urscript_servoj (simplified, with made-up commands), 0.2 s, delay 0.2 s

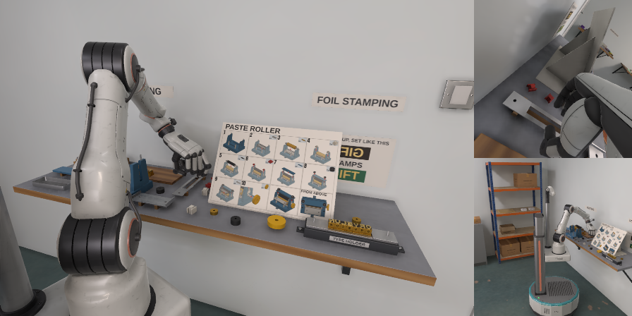R joints -43 23 94 -65 98 95, 535 256 40, 1 -3 -100, 32 -95 3, 27, tips 23 33 154, 23 100 157, 9 61 105, -14 57 94, -30 55 85. Torso joints 355. Base. Camera -119 -447 452, 76 56 -33, 60 -80 2
servoj([-0.7507, 0.4079, 1.6476, -1.1392, 1.7173, 1.6636])
rq_move(205)
set_thumb([0.023, 0.033, 0.154])
set_index([0.023, 0.100, 0.157])
set_middle([0.009, 0.061, 0.105])
set_ring([-0.014, 0.057, 0.094])
set_little([-0.030, 0.055, 0.085])
set_torso([0.355])
set_base([0.000, 0.000, 0.0000])

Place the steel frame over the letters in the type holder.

servoj([-0.7481, 0.4071, 1.6537, -1.1357, 1.7072, 1.6697])
